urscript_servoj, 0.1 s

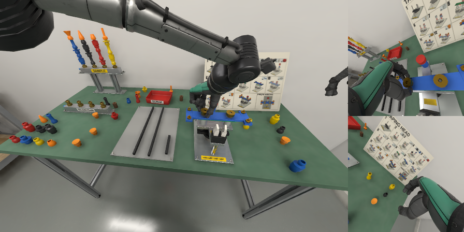R joints 145 81 -117 91 97 -72 -1, 528 -457 216, -1 0 -100, 99 17 -1, 40, tips 15 19 124, 23 74 126, 7 75 125, -10 41 66, -21 39 60. L joints 140 3 -117 94 95 -78 109, 503 -55 149, -1 0 -100, -90 -43 1, 26, tips 15 -27 125, 23 -68 125, 6 -67 125, -10 -40 66, -21 -39 59. Torso joints 207. Base. Head 7 31. Camera 164 11 410, 75 10 -65, 12 -99 -2
servoj([2.5345, 1.4190, -2.0418, 1.5800, 1.6937, -1.2531, -0.0153]) # right
rq_move(148) # right
set_thumb([0.015, 0.019, 0.124]) # right
set_index([0.023, 0.074, 0.126]) # right
set_middle([0.007, 0.075, 0.125]) # right
set_ring([-0.010, 0.041, 0.066]) # right
set_little([-0.021, 0.039, 0.060]) # right
servoj([2.4357, 0.0464, -2.0379, 1.6319, 1.6558, -1.3632, 1.9064]) # left
rq_move(186) # left
set_thumb([0.015, -0.027, 0.125]) # left
set_index([0.023, -0.068, 0.125]) # left
set_middle([0.006, -0.067, 0.125]) # left
set_ring([-0.010, -0.040, 0.066]) # left
set_little([-0.021, -0.039, 0.059]) # left
set_torso([0.207])
set_base([0.000, 0.000, 0.0000])
set_head([0.1212, 0.5396])

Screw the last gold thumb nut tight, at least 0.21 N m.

servoj([2.5309, 1.4161, -2.0441, 1.5784, 1.6948, -1.2493, -0.0147]) # right
servoj([2.3025, -0.0751, -1.9631, 1.3937, 1.7008, -1.6861, 2.1834]) # left
rq_move(199) # left
set_thumb([0.015, -0.028, 0.124]) # left
set_index([0.023, -0.064, 0.125]) # left
set_middle([0.006, -0.064, 0.125]) # left
